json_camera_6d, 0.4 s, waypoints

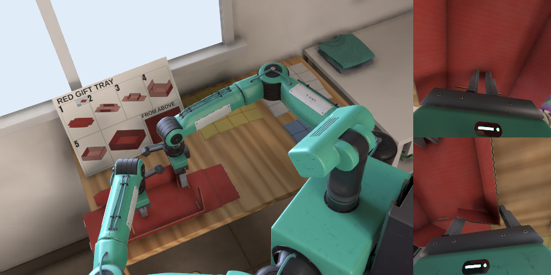R -92 124 1612, 9 69 72, -37 -65 66, 80. L -207 238 1550, 9 68 73, 40 64 -65, 15. Base. Camera 2040, -9 -68 -72
{"right": {"position": [-0.092, 0.124, 1.612], "rotation": [-0.925, 0.327, -0.195, -0.370, -0.651, 0.663], "gripper": 0.080}, "left": {"position": [-0.207, 0.238, 1.550], "rotation": [0.910, -0.354, 0.217, 0.405, 0.640, -0.653], "gripper": 0.015}, "base": [0.000, 0.000, 0.000]}

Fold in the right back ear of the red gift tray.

{"right": {"position": [-0.083, 0.090, 1.572], "rotation": [-0.924, 0.330, -0.191, -0.369, -0.648, 0.666], "gripper": 0.066}, "left": {"position": [-0.207, 0.246, 1.558], "rotation": [0.910, -0.355, 0.216, 0.405, 0.637, -0.656], "gripper": 0.014}, "base": [0.000, 0.000, 0.000]}
